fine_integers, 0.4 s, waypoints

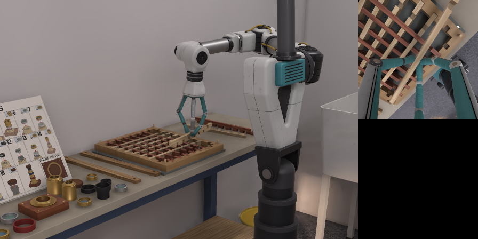R 427 -81 92, 7 -1 -100, -98 -17 -6, 7, tips 0 -14 199, 5 6 198, -5 6 198. Base. Camera -865 1458 689, 64 -72 -26, -75 -66 0
42655,-8087,9163,-23749,20001,-889,722,0,-1380,19915,506,628,19769,-528,624,19753,0,0,0

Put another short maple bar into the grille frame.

41317,-2834,6804,-22106,21745,-782,0,0,-255,19529,-158,-243,19426,229,-164,19378,-16,-40,1
